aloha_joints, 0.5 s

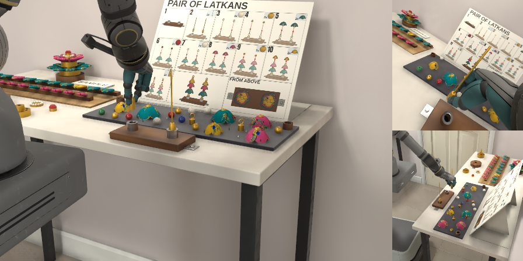R joints 60 28 53 127 32 -4 -37, 494 -9 77, 8 30 -95, 99 -16 4, 4, tips 13 27 104, 14 49 105, 6 37 56. Torso joints 464. Camera -422 -512 344, 89 35 -31, 36 -93 0
[1.053, 0.495, 0.929, 2.221, 0.562, -0.077, -0.638, 0.04, 0.013, 0.027, 0.104, 0.014, 0.049, 0.105, 0.006, 0.037, 0.056, 0.464]

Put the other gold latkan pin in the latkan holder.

[1.290, 0.538, 1.072, 2.312, 0.468, -0.089, -0.666, 0.00, 0.014, 0.033, 0.103, 0.014, 0.043, 0.103, 0.006, 0.037, 0.055, 0.464]
